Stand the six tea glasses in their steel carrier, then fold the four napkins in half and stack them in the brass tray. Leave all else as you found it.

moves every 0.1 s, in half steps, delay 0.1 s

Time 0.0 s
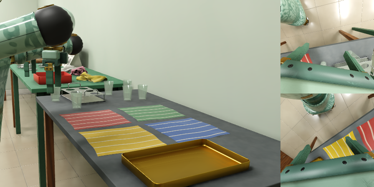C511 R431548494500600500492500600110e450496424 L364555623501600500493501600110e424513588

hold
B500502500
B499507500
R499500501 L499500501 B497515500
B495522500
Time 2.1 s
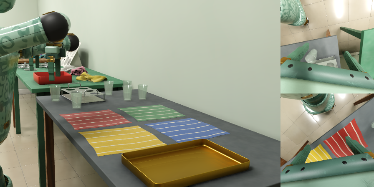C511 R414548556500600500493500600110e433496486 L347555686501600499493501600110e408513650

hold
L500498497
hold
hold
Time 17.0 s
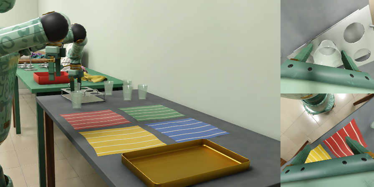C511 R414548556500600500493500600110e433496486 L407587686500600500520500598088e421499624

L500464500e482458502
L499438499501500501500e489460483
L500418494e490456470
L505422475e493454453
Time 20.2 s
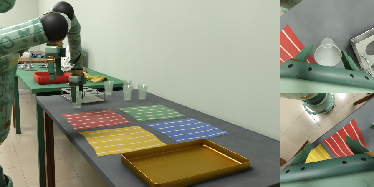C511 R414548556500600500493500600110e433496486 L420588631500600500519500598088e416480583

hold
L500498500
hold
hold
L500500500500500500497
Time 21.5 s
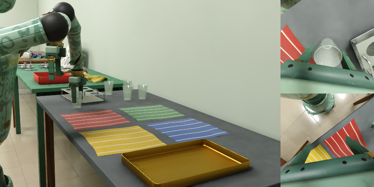C511 R414548556500600500493500600110e433496486 L420589631500600500519500598076e416480583

hold
L500498500500500500497
L499498499
L499498499500500500497
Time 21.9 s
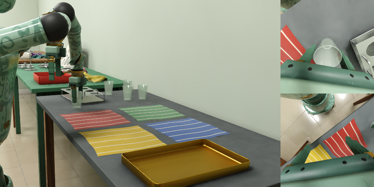C511 R414548556500600500493500600110e433496486 L420589631499600500519500598070e417480583

hold
L500500500500500500497
hold
L499498501500500500497
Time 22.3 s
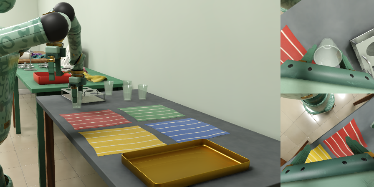C511 R414548556500600500493500600110e433496486 L420589631499600500519500598064e417480583

hold
L499498499500500500497
hold
hold
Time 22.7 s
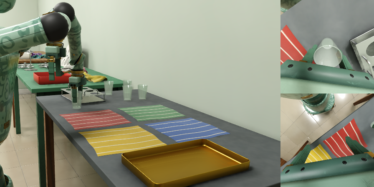C511 R414548556500600500493500600110e433496486 L420589631499600500519500598062e417480583

L499500501500500500497
hold
hold
L500482500
L500464500
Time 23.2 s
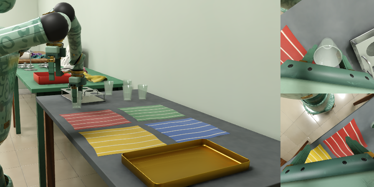C511 R414548556500600500493500600110e433496486 L420589631499600500519500598062e417480583

L499444499
L499430499
L499424504499500499500e463458480
L499428513e466460495
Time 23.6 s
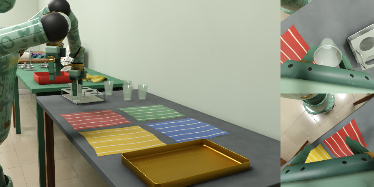C511 R414548556500600500493500600110e433496486 L420578631499600501519500598062e412475578

L499446535500500500500e482472519
L499468558e499484544
L496486572e510494564
L495496576e513500569
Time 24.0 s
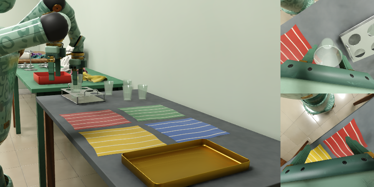C511 R414548556500600500493500600110e433496486 L420566640500600500519500598062e408468586

L496500575e512504571
L496500575
L498500576
L498504574
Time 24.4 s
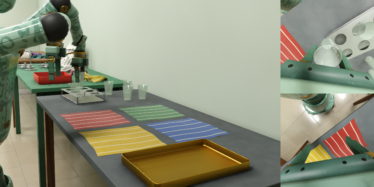C511 R414548556500600500493500600110e433496486 L419566655500600500519500598062e410469597

L499516555
L499526535
L500528517e506514525
L499524504e504510516
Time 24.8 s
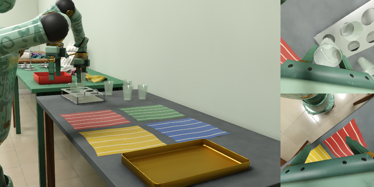C511 R414548556500600500493500600110e433496486 L419571668500600500519500598062e412474610

L499512499e504506504
Le503504500
hold
L500500500
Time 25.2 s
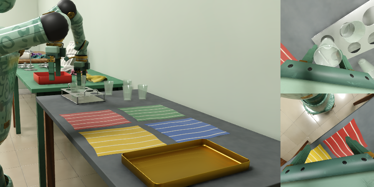C511 R414548556500600500493500600110e433496486 L419573668500600500519500598062e413474611

hold
L497502500
L497506500
L499510499
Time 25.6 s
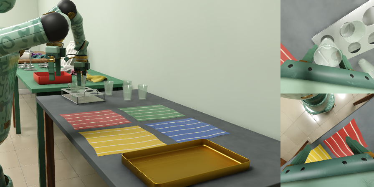C511 R414548556500600500493500600110e433496486 L419574668500600500519500598062e413475611

L499512499
L499510499
L499510499
L500510500
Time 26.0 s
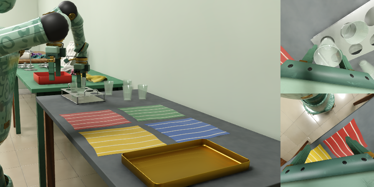C511 R414548556500600500493500600110e433496486 L419576668500600500519500598062e413476612

L499510501
L499508501e500502506
L499508499e500502506
L499510499e501504504
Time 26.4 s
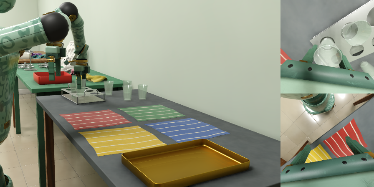C511 R414548556500600500493500600110e433496486 L419579668500600500519500598062e414477613

L499510499e503506506
L500510500e503506506
L500510500e501504504
L497510500e501504504
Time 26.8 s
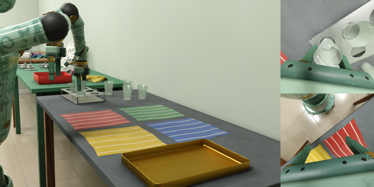C511 R414548556500600500493500600110e433496486 L419581668500600500519500598062e414478614

L499508499e503506503
L499508499e503506503
L500510500e503506506
L499510501e503506506
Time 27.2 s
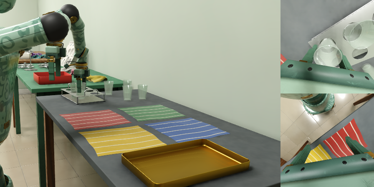C511 R414548556500600500493500600110e433496486 L419584668500600500519500598062e415480615

L497510500e503508506
L499510499e503506503
L500510500e501504504
L500510500e501504504
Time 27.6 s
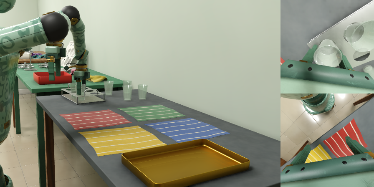C511 R414548556500600500493500600110e433496486 L419586668500600500519500598062e416481616

L497510500e503506503
L499498499
hold
hold
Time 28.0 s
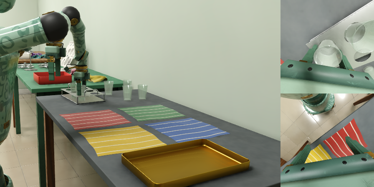C511 R414548556500600500493500600110e433496486 L419587668500600500519500598062e416482616

hold
hold
hold
L500498500500500500527
hold
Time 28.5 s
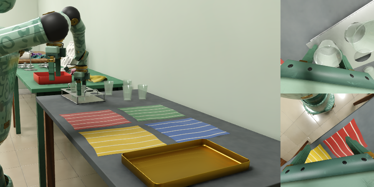C511 R414548556500600500493500600110e433496486 L419587668500600500519500598062e416482616

hold
hold
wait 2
L497482500
L499460499
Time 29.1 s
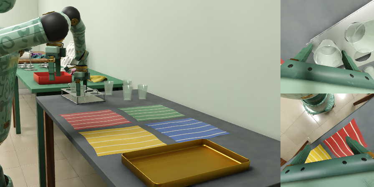C511 R414548556500600500493500600110e433496486 L419587668500600500519500598089e416482616

L499436499
L499422499e480460472
L499426499e479462473
L499438499e483472477
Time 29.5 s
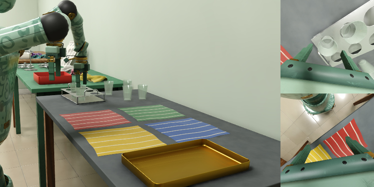C511 R414548556500600500493500600110e433496486 L419573668500600500519500598089e413475611

L500452500e487480485
L500466500e490486490
L499482501e496494496
L500494500e499498499
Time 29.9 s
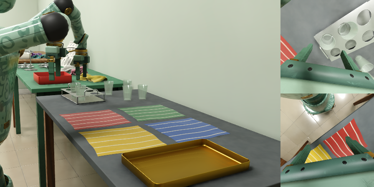C511 R414548556500600500493500600110e433496486 L419564668500600500519500598089e410470608

hold
hold
hold
L500500508503502503500
L502504530510508504500
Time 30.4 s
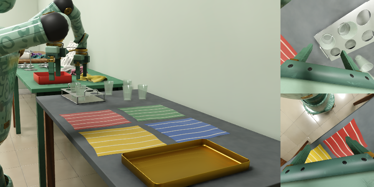C511 R414548556500600500493500600110e433496486 L419564668500600500519500598089e410470607

L503506559518518507500e507514521
L508506592528526508500e509520534
L512504624538536512500e514532542
L520498651548544517500e517544551
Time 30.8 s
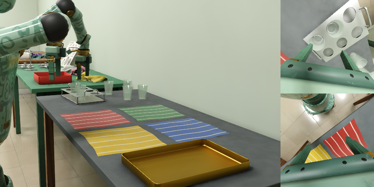C511 R414548556500600500493500600110e433496486 L420565680496599513531489595089e411473612

L528488674558550521500e515550556
L541472689565558525500e515560556
L552456695571564528500e512570562
L564440692577568531500e505574569
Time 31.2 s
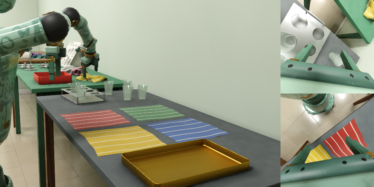C511 R414548556500600500493500600110e433496486 L426563715494586551565464567089e415484624

L576426676582570533500e495578571
L587412648585572536500
L594406615585572539500
L600408578585572539500
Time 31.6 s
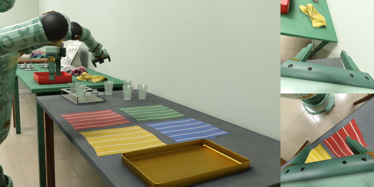C511 R414548556500600500493500600110e433496486 L444546756518539590595468495089e412505643

L598418540581570538500
L589432506577566536500
L579446480571560533500
L568464463564556529500
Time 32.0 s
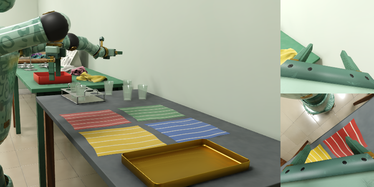C511 R414548556500600500493500600110e433496486 L461532764552502585585506448089e406514652

L555478453555550526500
L539488452545540522500
L527494456535530515500
L515498467524522510500e482512513
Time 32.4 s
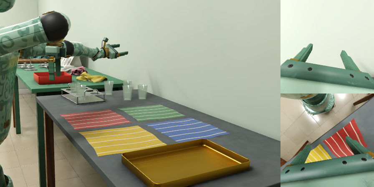C511 R414548556500600500493500600110e433496486 L474526755581485557556548433089e396524660

L506500483511512506500
hold
hold
hold
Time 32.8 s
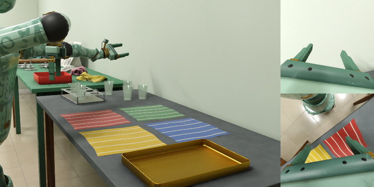C511 R414548556500600500493500600110e433496486 L476527752585484550549556433089e396525660

hold
hold
L497496500503500500500
L493494501504500501500
L490492501507500504500
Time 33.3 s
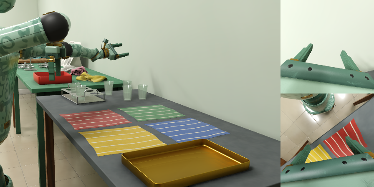C511 R414548556500600500493500600110e433496486 L475526752585484549549556433089e395525661

L487488502513502507500
L486486503517502508500
L482484504520502511500e492502506
L482480502524502513500e497500503
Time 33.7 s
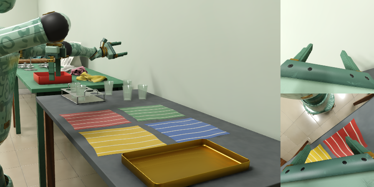C511 R414548556500600500493500600110e433496486 L473524752586484547546564438089e394524661

L482476499530504515500e493498504
L479472499531504517500e493494507
L477472497535506518500e487494507
L479468493538506521500e489492509
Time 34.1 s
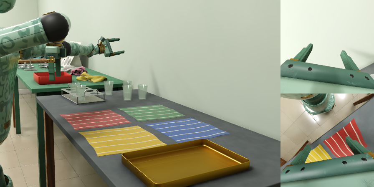C511 R414548556500600500493500600110e433496486 L469520753589485542536580452089e393523662

L480468489541508524500e490492504
L484466482544510524500e492492506
L486468477547512527500e492492506
L490470473548514528500e490488507
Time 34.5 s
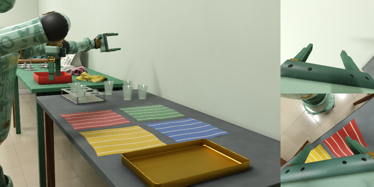C511 R414548556500600500493500600110e433496486 L465513750594490533518596477089e391521663

L494474466548516531500e493490507
L498480459550520532500e492490506
L504488453553522535500e493492504
L507496450553524538500e493494501
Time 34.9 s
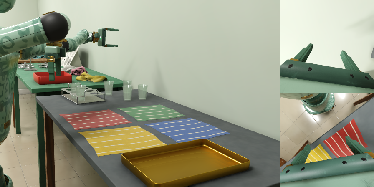C511 R414548556500600500493500600110e433496486 L464507742598505518492598518089e390519664

L508506446551526539500e499494501
L508516443548530539500e496494501
L508526443548532542500e496492501
L505538443546532545500e499496501
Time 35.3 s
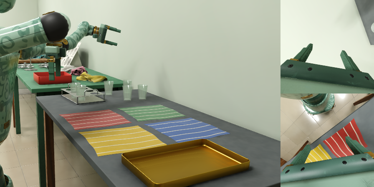C511 R414548556500600500493500600110e433496486 L466508732596526507474582551089e389518665

L504548445543534545500e500496500
L498558448540536545500e499500501
L493564451536536546500e499500501
L486570455533536546500e501504501
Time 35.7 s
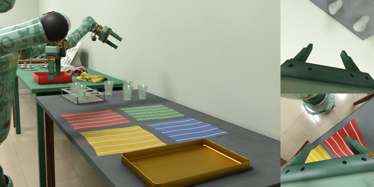C511 R414548556500600500493500600110e433496486 L468518721583556499468549581089e389518665

L480572461530536546500e499502501
L476572465526536545500e500502500
L470572471520534545500e500500497
L466570475519532544500e501504499
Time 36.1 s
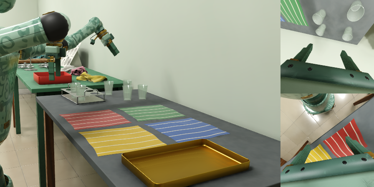C511 R414548556500600500493500600110e433496486 L465534712558581496480519596089e389519665

L462564479516530541500e500506500
L460558483513528538500e500506500
L462554488510524535500e500504500
L463548489507522532500e500504500
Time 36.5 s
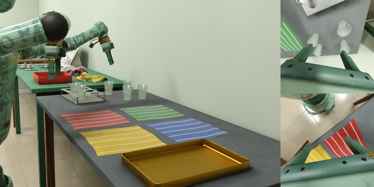C511 R414548556500600500493500600110e433496486 L457548707530595497499503600089e389521665

L465540493506518528500e500504500
L469532495504516524500e500504500
L473526496503514520500
L479518496502510516500
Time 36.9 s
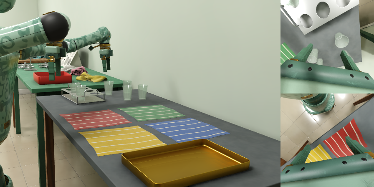C511 R414548556500600500493500600110e433496486 L449559705507600499515500599089e388522665

L484512496501506510500
L490506499500504506500
L494502500
hold
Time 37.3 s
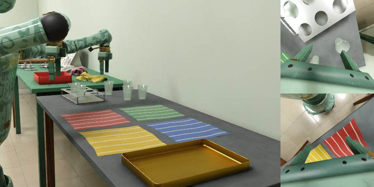C511 R414548556500600500493500600110e433496486 L447561705500600500519500598089e388523665

hold
hold
B501501500
B503503500
B506506500
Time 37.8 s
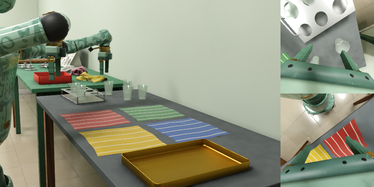C511 R414548556500600500493500600110e433496486 L447561705500600500519500598089e388523665

B509509500
B512511500
B515514500
B518517500
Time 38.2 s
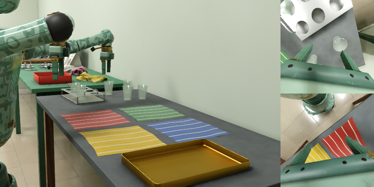C511 R417548560500600500493500600110e436496490 L450561709500600500519500598089e392523669

B520519500
B521520500
B522521500
B523522500
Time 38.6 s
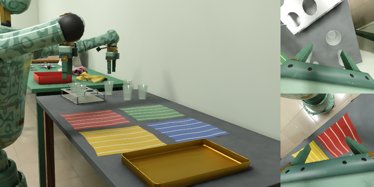C511 R426548569500600500493500600110e446496501 L459561718500600500519500598089e402523680

B524523500
B524523500
B523522500
B522521499
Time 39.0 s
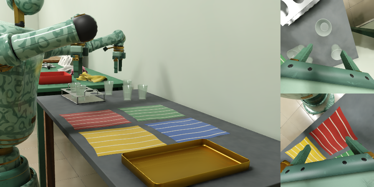C511 R435548579500600500493500600110e453496509 L467561728500600500519500598089e409523688

B520520499
B519518500
B517516500
B514513500
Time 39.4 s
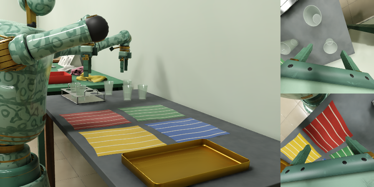C511 R443548588500600500493500600110e461496518 L476561737500600500519500598089e417523697

B511511500
B508508500
B505505500
hold
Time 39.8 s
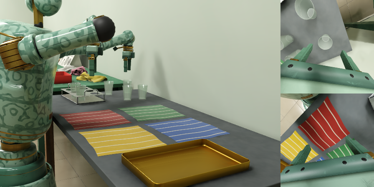C511 R448548593500600500493500600110e466496523 L481561742500600500519500598089e422523702

hold
L499500499
L500514500
L501530499
